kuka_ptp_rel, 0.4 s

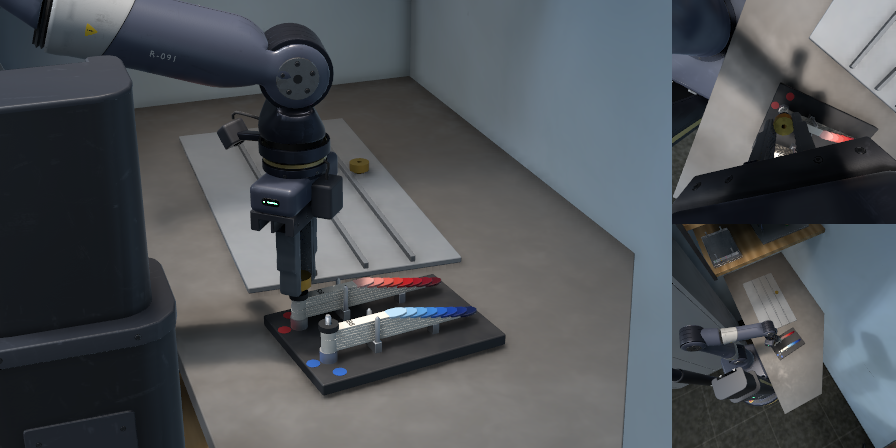R joints 98 -6 113 0 73 -148, 24 -244 856, 0 0 -100, 76 -65 0, 25. Torso joints 293. Base. Camera -954 25 1402, 86 -27 -43, -31 -95 -1

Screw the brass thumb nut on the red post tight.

PTP_REL {A1 -0.38, A2 0.00, A3 0.01, A4 -0.42, A5 -0.01, A6 42.88}
GRIP(19.5)
